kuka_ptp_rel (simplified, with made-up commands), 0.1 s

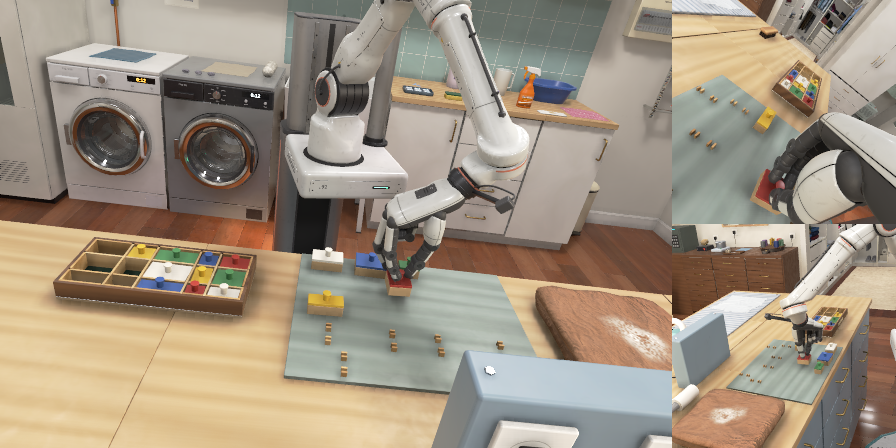R joints -18 29 105 -57 84 116, 553 31 71, 1 0 -100, -23 -97 0, 4, tips 21 53 176, 34 78 178, 9 78 177, -14 57 86, -30 56 78. Torso joints 589. Base. Camera 1259 -342 579, -84 26 -48, 23 96 12

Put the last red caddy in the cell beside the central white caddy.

PTP_REL {A1 1.01, A2 -1.91, A3 0.66, A4 -0.56, A5 0.82, A6 -1.70}
GRIP(0.0)
